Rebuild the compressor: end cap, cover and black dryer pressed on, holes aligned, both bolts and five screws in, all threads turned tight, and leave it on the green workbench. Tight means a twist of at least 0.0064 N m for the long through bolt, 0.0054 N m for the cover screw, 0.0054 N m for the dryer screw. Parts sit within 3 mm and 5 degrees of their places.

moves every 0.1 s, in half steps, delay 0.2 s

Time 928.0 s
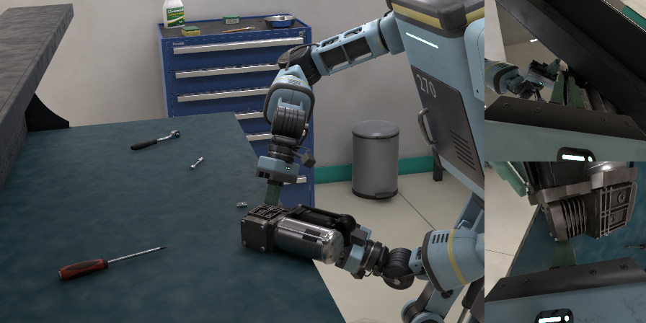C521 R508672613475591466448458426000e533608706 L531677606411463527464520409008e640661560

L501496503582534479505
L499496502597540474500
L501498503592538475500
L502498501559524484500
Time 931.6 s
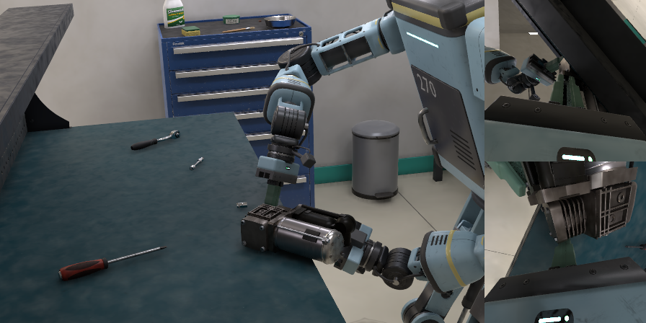C521 R508672613475591466448458426000e533608706 L531677606411463528462523411008e639661559

L498496496581532478500
L499496502597540474500
R501500498 L501498503593540474500
L503498502560526482500
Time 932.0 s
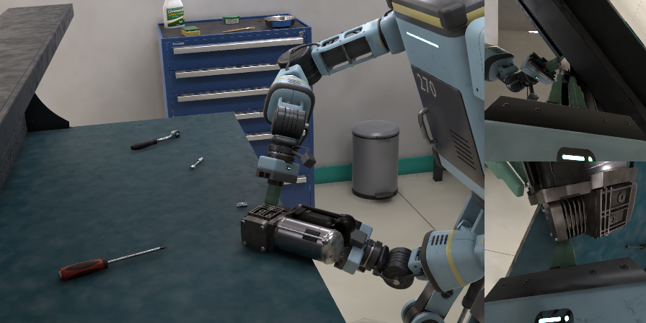C521 R508672613475591466448458426000e533608706 L532677607411463527456548424013e638661557

L500500500516506496486
L499502497463484511500
L499502497419466522500
L498502496402458528500
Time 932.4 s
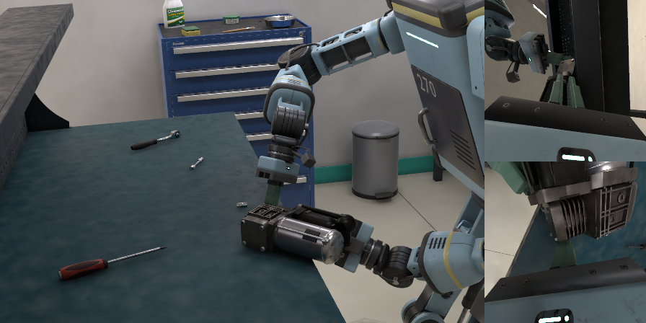C521 R508672613475591466448458426000e533608706 L532677607411463527455580462009e636661552

L498502496407460526500
L499500497442476515500
L498500499478490506500
hold
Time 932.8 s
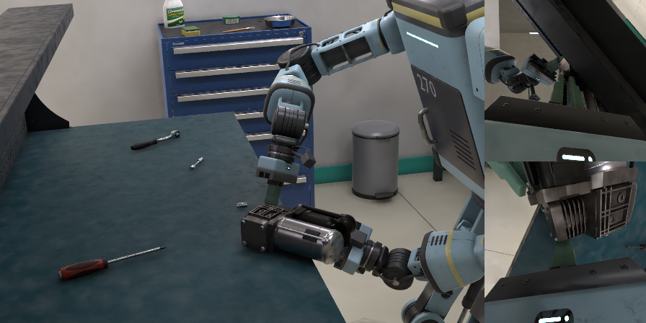C521 R508672613475591466448458426000e533608706 L531677606411463528462524411008e639661559

hold
L499498502542518488510
L501496503584534476505
L499494502601540472500
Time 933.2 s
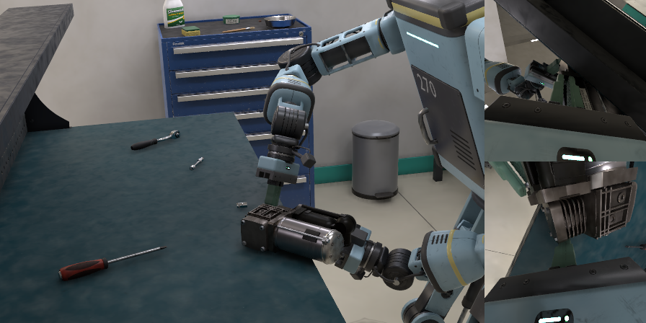C521 R508672613475591466448458426000e533608706 L531677606411463528463519409008e639661560

L501498503594540475500
L502500501559524484500
L500500500515506495486
L499500497462484510500
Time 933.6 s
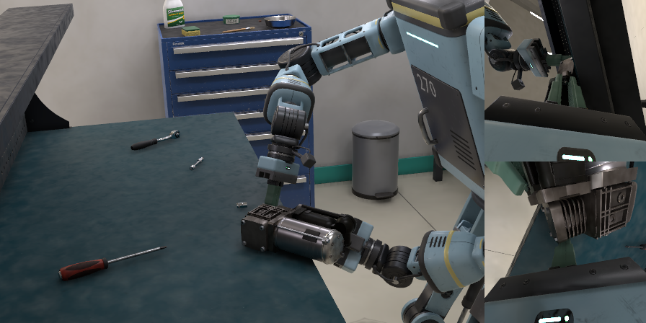C521 R508672613475591466448458426000e533608706 L532677607411463527454579460013e636661553

L499502497421468523500
L498502496404460529500
L498502496406460525500
L499500497440474515500
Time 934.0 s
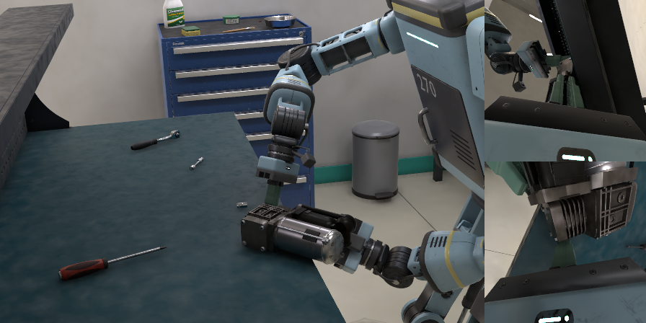C521 R508672613475591466448458426000e533608706 L532677607411463528455554429009e638661557

L498500499484492504510
L499498502537514492505
L499496502581530478500
L500496500598540472500
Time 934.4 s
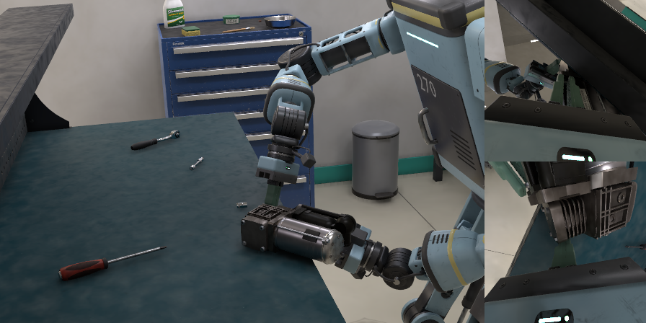C521 R508672613475591466448458426000e533608706 L532677607411463528461525411018e639661558

L502498501594540475500
L502500501559524484500
L500500500515506495486
L498500499463484511500
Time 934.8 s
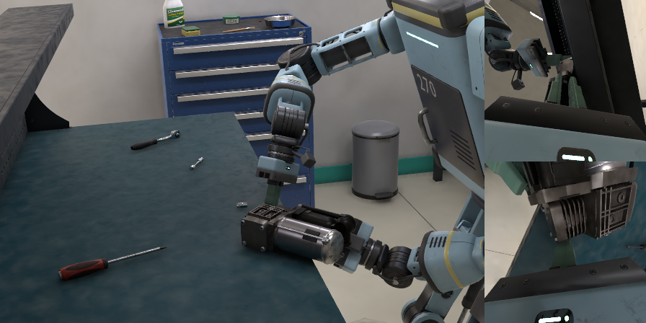C521 R508672613475591466448458426000e533608706 L532677607411463527455579460013e636661553

L499502497421468523500
L498502496402460528500
L498502496406460525500
L499500497441474516500
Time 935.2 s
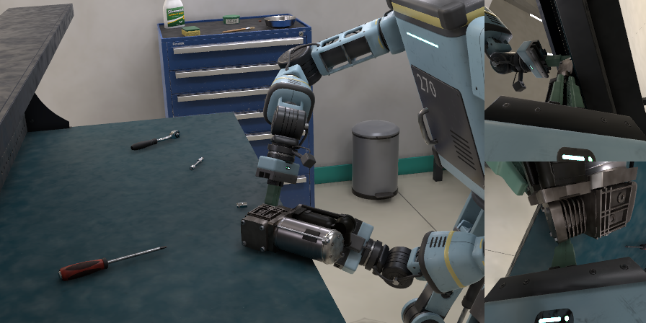C521 R508672613475591466448458426000e533608706 L532677607411463528454562436009e637661555

L498500499484492504510
L500498500537514489505
L498496499581530478500
L501496503597540474500
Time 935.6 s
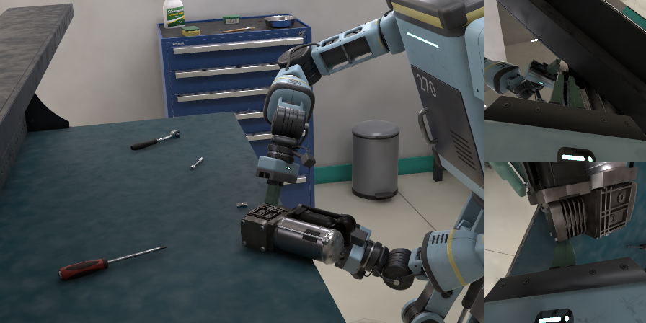C521 R508672613475591466448458426000e533608706 L532677607411464528461525411017e639661558

L502498504593540474500
L502498501560524482500
L500500500516506496486
L499500497463484511500
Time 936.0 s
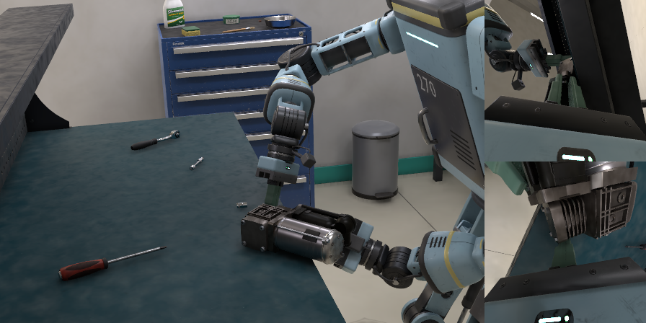C521 R508672613475591466448458426000e533608706 L532677607411464528455579459013e636661552

L499502497421466523500
L498502496402460528500
L498502496406462525500
L499502497441474516500
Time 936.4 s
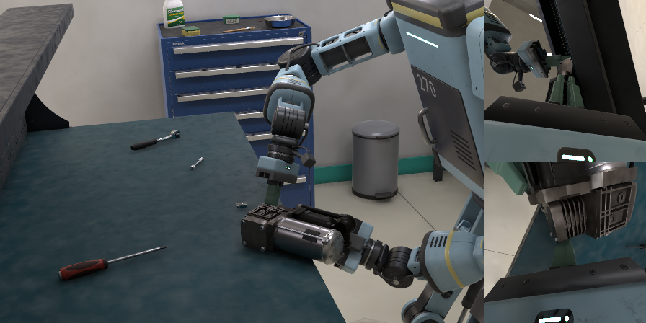C521 R508672613475591466448458426000e533608706 L532677607411463527455562436009e637661555

L498500499484490504510
L499498502537514489505
L497496498581532478500
L499496502597540474500
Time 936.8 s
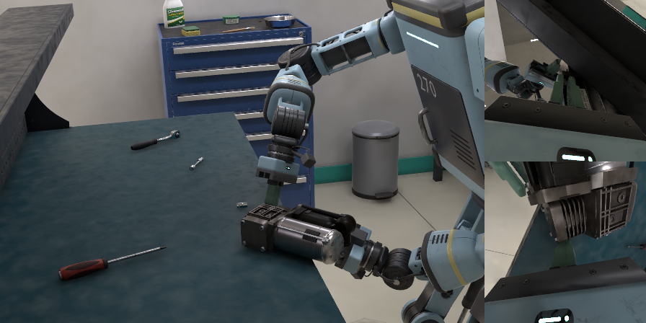C521 R508672613475591466448458426000e533608706 L532677607411464528462526411017e639661559

L503498502593538474500
L503498502560524482500
L500500500516506496486
L499502497462484512500
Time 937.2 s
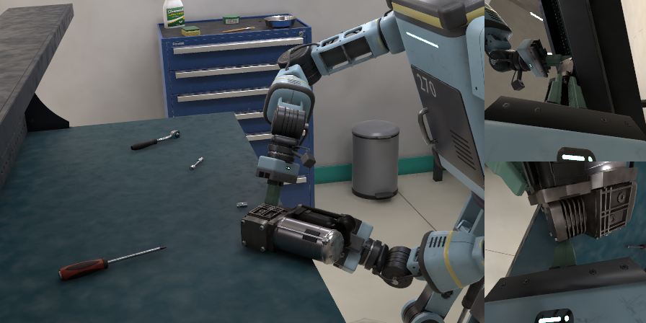C521 R508672613475591466448458426000e533608706 L532677607411463528454576454013e636661553

L499502497421468523500
L498502496403460526500
L498502496406460525500
L499500497441474516500
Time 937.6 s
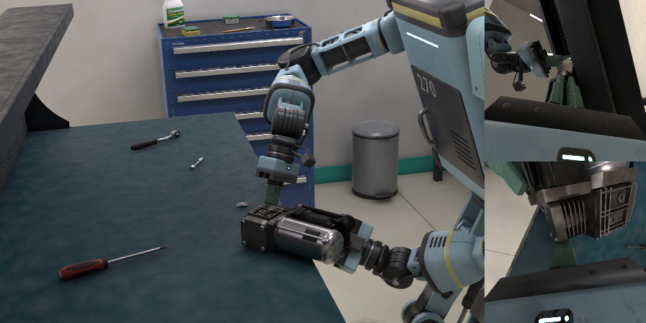C521 R508672613475591466448458426000e533608706 L531677607411463528455554429009e638661557

hold
hold
hold
L499498502541516490510
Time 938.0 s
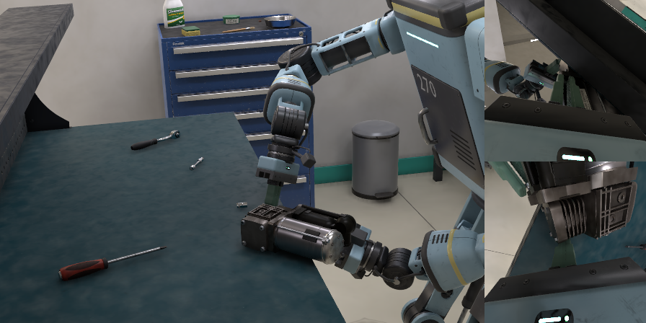C521 R508672613475591466448458426000e533608706 L531677606411463528463521409008e640660560

L501496503581534478505
L499496502596540476500
L501498503592538475500
L502500501556524484500
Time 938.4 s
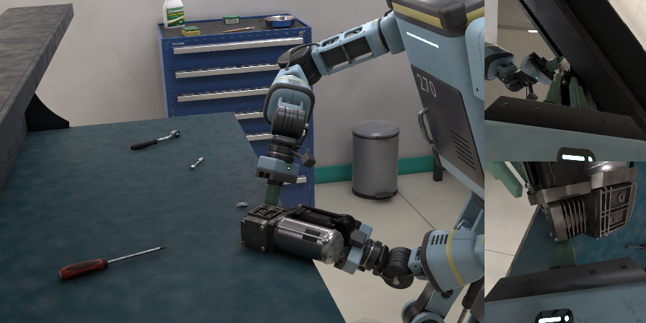C521 R508672613475591466448458426000e533608706 L531677607411463528455557432013e637661555

L502500501514506497486
L499500497463484511500
L499502497421466523500
L499502497402458528500
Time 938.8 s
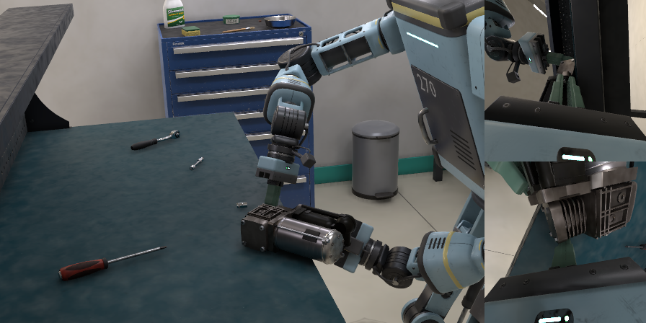C521 R508672613475591466448458426000e533608706 L532677607411463528454580461009e636661553

L499502497406460525500
L499502497440474515500
L498500499484492504510
L499498502537514489505
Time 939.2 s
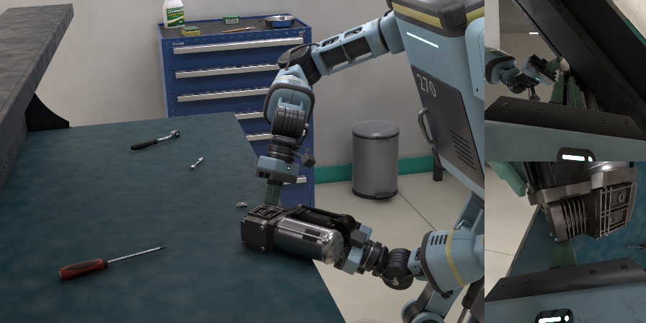C521 R508672613475591466448458426000e533608706 L531677607411463528462523410009e639661560

L499496502581532478500e485504467
L501496503598540472500
L502498501594540475500
R500500500 L502498501560526485500
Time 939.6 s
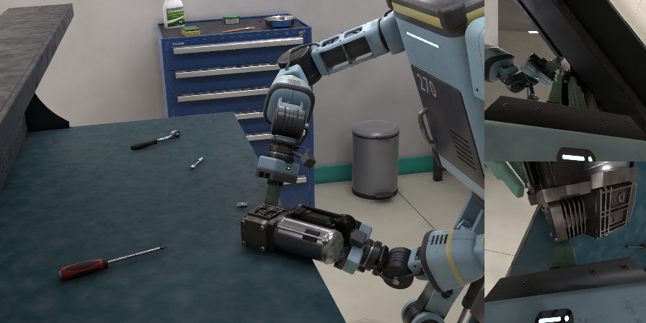C521 R508672613475591466448458426000e533608706 L531677607411463527456548424013e638661557

L500500500515506495486
R501500498 L499502497462484510500
L499502497421466523500
L499502497402460528500
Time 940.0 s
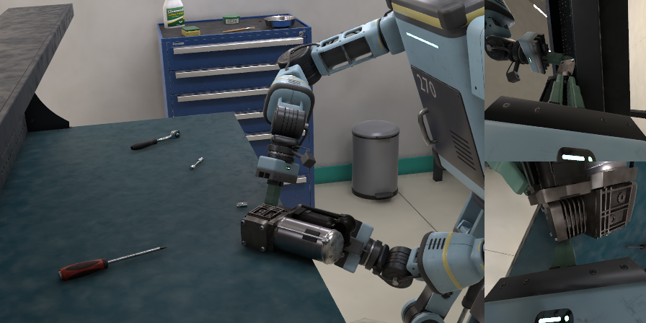C521 R508672613475591466448458426000e533608706 L532677607411463527455580461009e636661552

L499502497406460525500
L499500497441474516500
L498500499484492504510
L499498502536514491505
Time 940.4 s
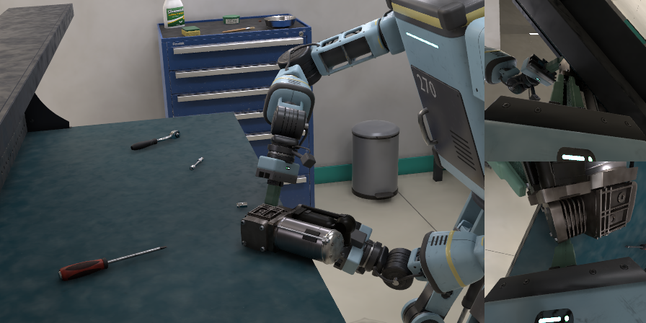C521 R508672613475591466448458426000e533608706 L531677607411463528462523410009e639661559

L499496502581532478500
L498496499598540472500
L502498501594538475500
L503500502559524484500
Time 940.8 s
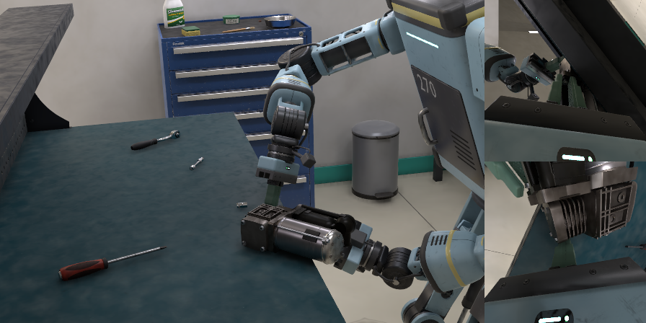C521 R508672613475591466448458426000e533608706 L531677607411463528456548424013e638661556

L502500501516508496486
L498502499463486511500
L498502499419466522500
L499502497402458528500
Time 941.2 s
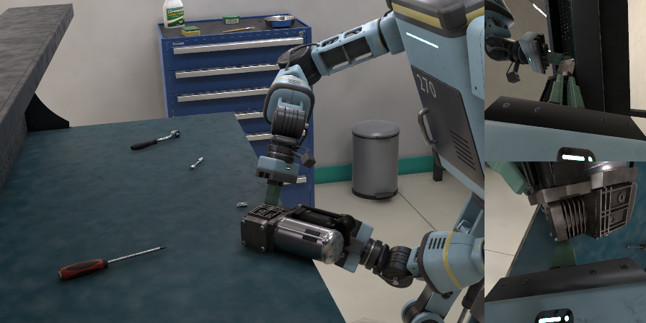C521 R508672613475591466448458426000e533608706 L532677607411463527455580462009e636661552

L499502497406460525500
L499500497441474516500
L500500500484492504510
L499498502536514491505
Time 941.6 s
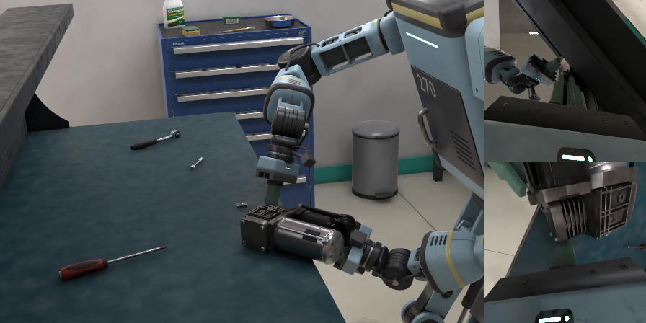C521 R508672613475591466448458426000e533608706 L531677607411463528461528413009e639661559

L499496502581532478500
L499496502598540472500
L502498501593540474500
L502498501559526484500
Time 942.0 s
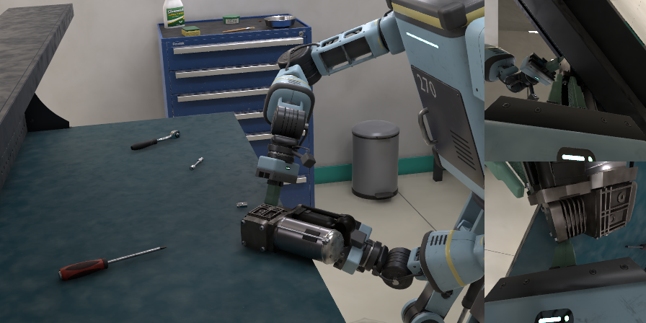C521 R508672613475591466448458426000e533608706 L531677607411463527455557431013e637661555

L502498501516506496486
L501500498463484511500
L499502497421466523500
L499502497402460528500
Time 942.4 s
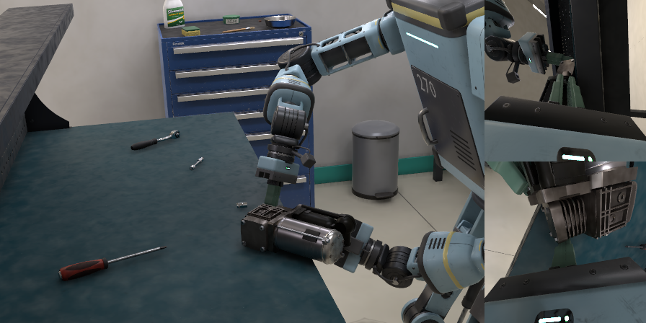C521 R508672613475591466448458426000e533608706 L532677607411463527455578457008e636661553

L499502497406460525500
L499500497441474516500
hold
hold
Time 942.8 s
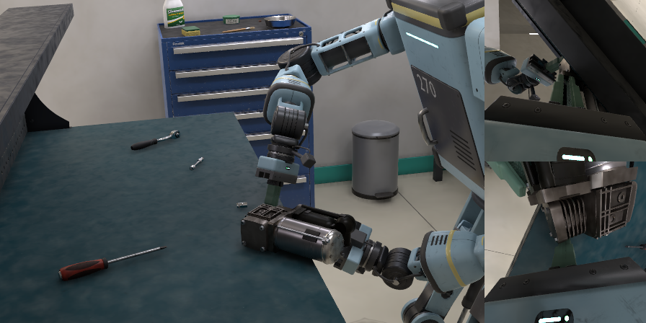C521 R508672613475591466448458426000e533608706 L531677607411463528462524410009e639661559

hold
L499498502541518490510
L500496504583534478505
L501496503600540473500
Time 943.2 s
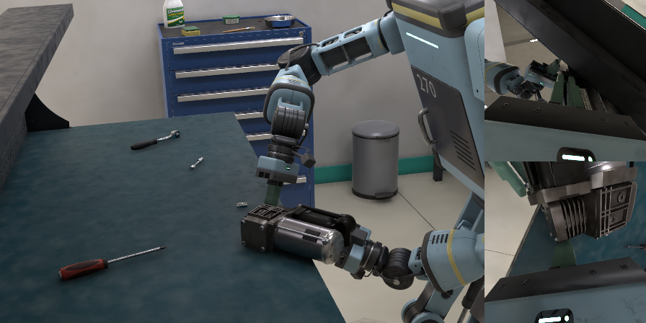C521 R508672613475591466448458426000e533608706 L531677606411463527464520409008e640661560

L502498501592540475500
L502500501558526485500
L500500500516506496486
L498502499462484510500
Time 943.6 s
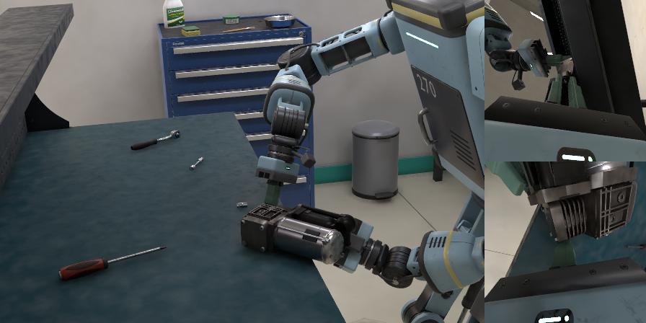C521 R508672613475591466448458426000e533608706 L532677607411463528454576454013e636661553

L498502499419466522500
L499502497403458526500
L499502497407460526500
L499500497441476516500
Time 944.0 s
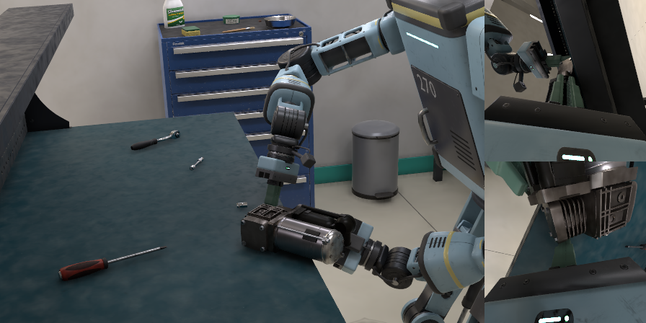C521 R508672613475591466448458426000e533608706 L531677607411463528455553428009e638661557

L500500500484492504510
L500498500536514491505
L501496503578532479500
L499496502597540474500
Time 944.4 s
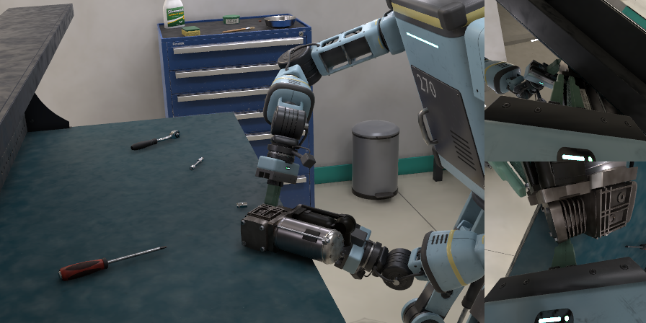C521 R508672613475591466448458426000e533608706 L532677607411463528462525411014e639661558

L501498503594538475500
L502500501559524484500
L502500501515508495486
L501500498462486510500
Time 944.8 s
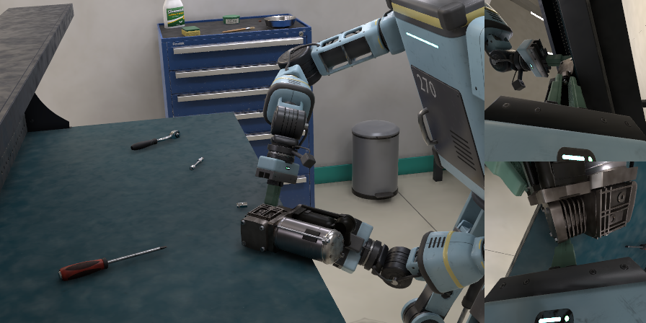C521 R508672613475591466448458426000e533608706 L531677607411463527454579459013e635661553

L499502497421466523500
L499502497404458529500
R502500501 L499502497406460525500
L499500497440474515500
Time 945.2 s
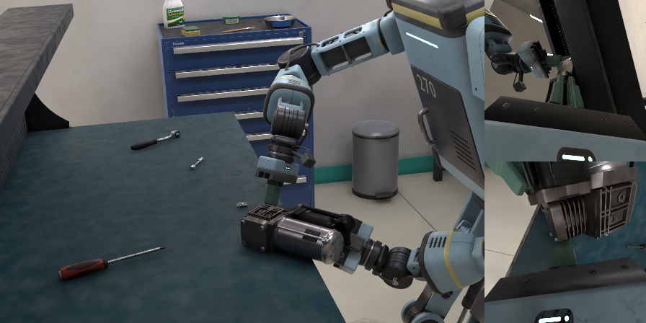C521 R508672613475591466448458426000e533608706 L531677607411463528454561436009e637661555

L500500500484492504510
R501500498 L499498502536514491505
L501496503580532480500
L499496502600540473500
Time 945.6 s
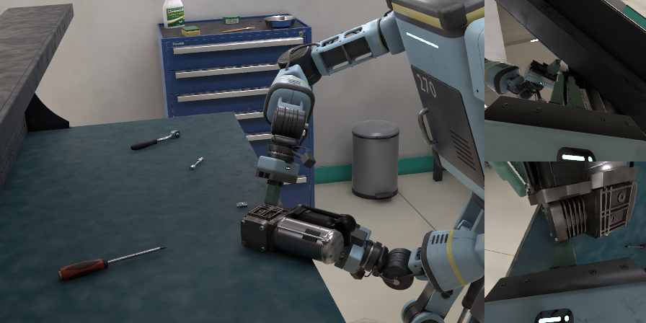C521 R508672613475591466448458426000e533608706 L532677607411463528462525411014e639661559

L502498501595540473500
L502498501559526484500
L500500500514506497486
L499502497462484510500
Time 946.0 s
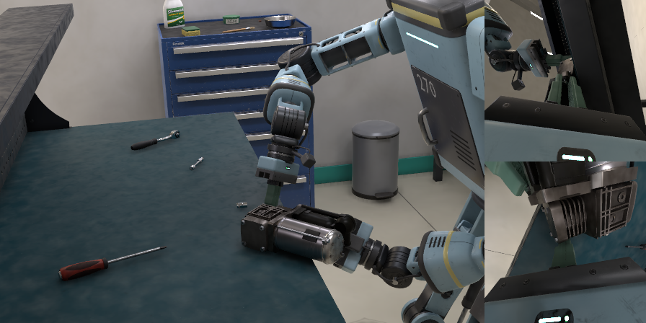C521 R508672613475591466448458426000e533608706 L532677607411463527454576455013e636661553

L498502499421466523500
L499502497404460529500
L499502497406460525500
L499500497440474515500
